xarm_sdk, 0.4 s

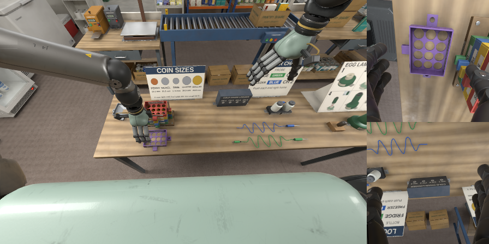R 482 -340 1144, 0 0 -100, 0 100 0, 126, tips 0 -75 145, 23 74 147, 0 74 147, -23 74 147. L 411 171 910, -5 0 -100, 100 1 -5, 108, tips 0 64 145, 23 -62 147, 0 -62 147, -23 -62 147. Base. Camera 122 -3 1441, 52 -2 -86, -4 -100 0
right.set_servo_cartesian([482.2, -339.7, 1143.8, 180.0, -0.1, 180.0])
right.set_gripper_position(850)
right.move_thumb(0.0, -75.3, 145.1)
right.move_index(23.0, 73.7, 146.7)
right.move_middle(0.0, 73.7, 146.7)
right.move_ring(-23.0, 73.7, 146.7)
left.set_servo_cartesian([410.7, 171.2, 909.7, -177.2, -0.2, 90.8])
left.set_gripper_position(731)
left.move_thumb(0.0, 64.0, 145.0)
left.move_index(23.0, -62.3, 146.6)
left.move_middle(0.0, -62.1, 146.6)
left.move_ring(-23.0, -61.9, 146.6)
base.move(0.0, 0.0, 0.0)

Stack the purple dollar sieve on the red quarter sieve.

right.set_servo_cartesian([482.5, -340.2, 1143.7, 179.9, -0.1, 180.0])
right.move_index(23.0, 73.6, 146.8)
right.move_middle(0.0, 73.6, 146.8)
right.move_ring(-23.0, 73.6, 146.8)
left.set_servo_cartesian([408.9, 171.9, 897.0, -177.1, -0.3, 90.8])
left.set_gripper_position(735)
left.move_thumb(0.0, 63.9, 145.0)
left.move_index(23.0, -62.7, 146.5)
left.move_middle(0.0, -62.5, 146.6)
left.move_ring(-23.0, -62.3, 146.5)
base.move(0.0, -0.1, 0.0)
